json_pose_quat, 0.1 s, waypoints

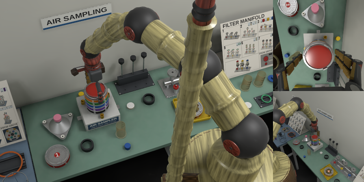R 549 480 168, 0 0 -100, 93 37 0, 120. Base. Camera -508 321 1500, 62 -1 -78, -2 -100 1
{"arm": {"position": [0.549, 0.480, 0.168], "rotation": [0.001, -0.563, -0.826, -0.001], "gripper": 0.120}, "base": [0.000, 0.000, 0.000]}

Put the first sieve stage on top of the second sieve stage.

{"arm": {"position": [0.549, 0.480, 0.188], "rotation": [0.000, -0.557, -0.830, -0.005], "gripper": 0.124}}
